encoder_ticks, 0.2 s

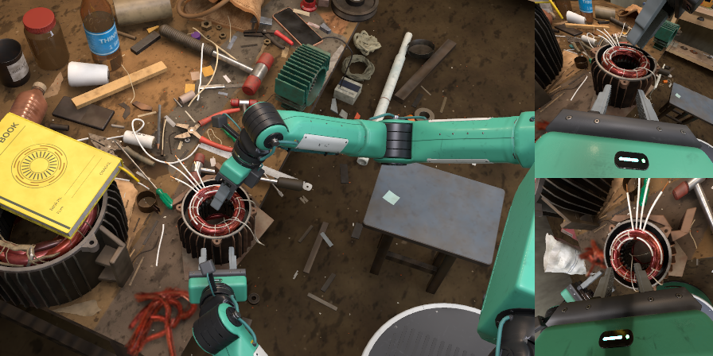R joints 53 5 -38 85 -136 96 56, 687 32 177, 27 39 -88, -8 -90 -42, 38. L joints 24 25 -17 100 -105 62 -43, 651 132 125, 43 -81 -40, -89 -46 0, 47. Torso joints 560. Camera 342 660 1339, 20 -51 -83, -91 -41 3
2655,2101,1614,3019,498,3135,2685,38,2318,2335,1858,3188,855,2757,1564,47,560

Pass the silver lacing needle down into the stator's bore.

2655,2132,1605,3104,500,3133,2652,60,2305,2377,1889,3226,890,2778,1577,60,560
